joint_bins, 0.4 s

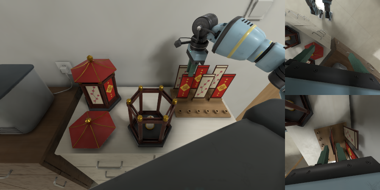R joints 93 62 -72 85 -95 100 -45, 491 -443 217, -1 0 -100, 92 -39 0, 25. L joints 124 56 -75 132 -56 105 -97, 270 226 372, 0 0 -100, 0 100 0, 110. Torso joints 502. Base. Head -23 46. Camera 109 -31 578, 64 -27 -72, -39 -92 0

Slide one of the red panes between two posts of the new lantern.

124 129 127 130 126 122 129 58 128 128 128 128 128 128 128 255 128 128 128 128 128 128
